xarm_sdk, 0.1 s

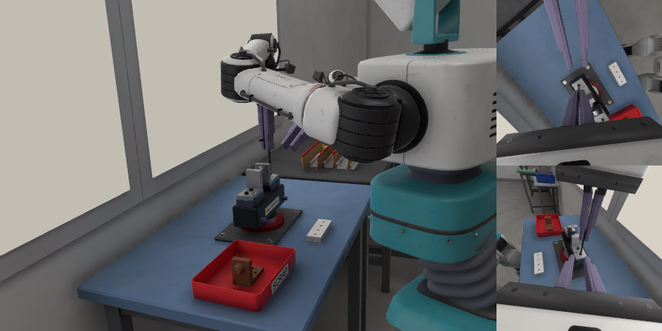R 531 -99 1050, 0 82 -58, 100 -1 0, 24. L 538 -19 1066, -1 0 -100, -100 1 1, 4. Base. Camera -344 812 1355, 73 -63 -27, -66 -75 -6
right.set_servo_cartesian([531.2, -98.7, 1050.2, -179.7, -54.6, 89.3])
right.set_gripper_position(157)
left.set_servo_cartesian([538.1, -18.8, 1065.7, 179.7, -0.2, -90.6])
left.set_gripper_position(28)
base.move(0.0, 0.0, 0.0)

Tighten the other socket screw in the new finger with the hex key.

right.set_servo_cartesian([531.3, -98.6, 1050.2, -179.7, -54.6, 89.3])
left.set_servo_cartesian([537.0, -22.8, 1065.7, 179.7, -0.2, -61.6])
left.set_gripper_position(3)
